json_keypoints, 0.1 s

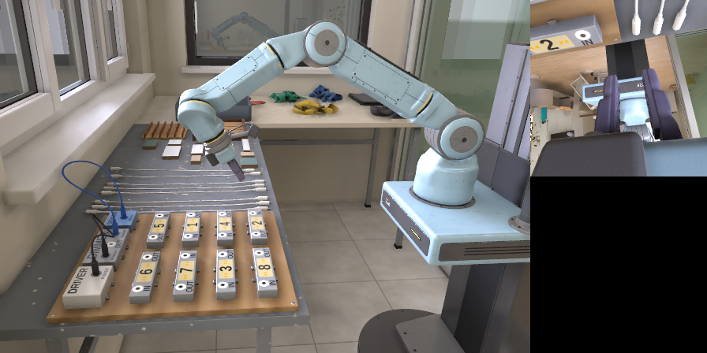R 601 -1 116, -51 -2 -86, 5 -100 0, 21. Camera 641 968 500, -10 -92 -37, -99 10 2
{"arm": {"points": [662.5, 1.6, 219.1, 599.9, 19.8, 116.3, 601.9, -21.6, 116.1]}}

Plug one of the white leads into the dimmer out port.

{"arm": {"points": [641.7, -8.9, 177.0, 559.4, 11.4, 89.6, 559.5, -30.1, 89.7]}}
